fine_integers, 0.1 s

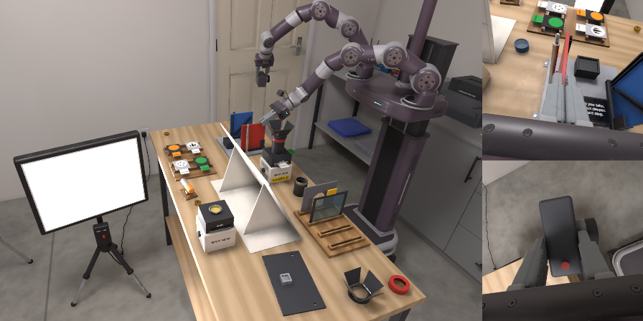R 462 -501 258, -11 -41 -91, -97 25 1, 41. L 620 -127 155, 86 1 -52, 1 -100 0, 5. Base. Camera 1257 1128 810, -33 -78 -53, -93 37 4
46155,-50090,25789,16973,-21911,3683,4146,61987,-12745,15513,-27315,-51,-15428,510,0,0,0

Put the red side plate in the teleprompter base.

46135,-50057,25886,16958,-21892,3700,3125,61974,-12691,14992,-27307,-17,-15365,0,11,-2,-1
